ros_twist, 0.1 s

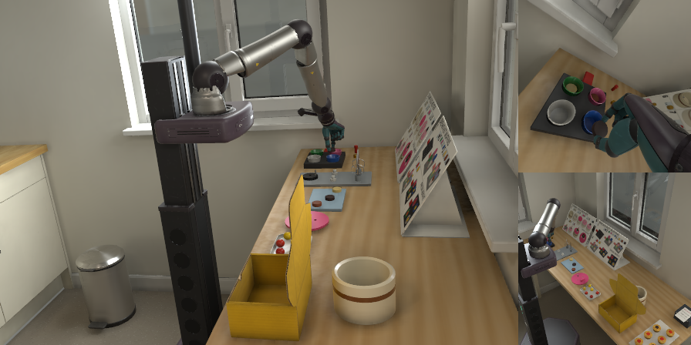R 344 546 92, 0 0 -100, 23 97 0, 17, tips 15 24 124, 15 67 125, 6 44 69, -10 41 61, -22 40 55. Base. Camera 692 -1524 719, -30 90 -32, 96 28 -10

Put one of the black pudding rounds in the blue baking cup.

twist: {linear: {x: -0.001, y: 0.034, z: -0.021}, angular: {x: 0.00, y: 0.00, z: 0.00}}
gripper: {position: 0.002}
thumb: {thumb_x: 0.000, thumb_y: 0.000, thumb_z: 0.000}
index: {index_x: 0.000, index_y: 0.000, index_z: 0.000}
middle: {middle_x: 0.000, middle_y: 0.000, middle_z: 0.000}
ring: {ring_x: 0.000, ring_y: 0.000, ring_z: 0.000}
little: {little_x: 0.000, little_y: 0.000, little_z: 0.000}
cmd_vel: {linear: {x: 0.000, y: 0.000}, angular: {z: 0.00}}
